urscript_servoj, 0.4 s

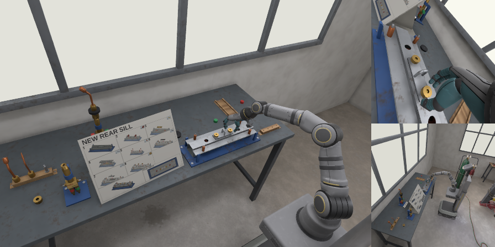R joints 27 40 37 77 -4 37 -32, 621 45 102, 0 0 -100, 86 51 0, 37, tips 12 15 104, 20 64 105, 5 64 105. Torso joints 456. Base. Camera -41 746 960, 63 -39 -67, -48 -88 7
servoj([0.4761, 0.6908, 0.6507, 1.3492, -0.0783, 0.6465, -0.5535])
rq_move(137)
set_thumb([0.012, 0.015, 0.104])
set_index([0.020, 0.064, 0.105])
set_middle([0.005, 0.064, 0.105])
set_torso([0.456])
set_base([0.000, 0.000, 0.0000])

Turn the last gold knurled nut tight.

servoj([0.4761, 0.7003, 0.6474, 1.3643, -0.0805, 0.6219, -0.5582])
rq_move(138)
set_thumb([0.013, 0.015, 0.104])
set_index([0.020, 0.065, 0.105])
set_middle([0.005, 0.065, 0.105])
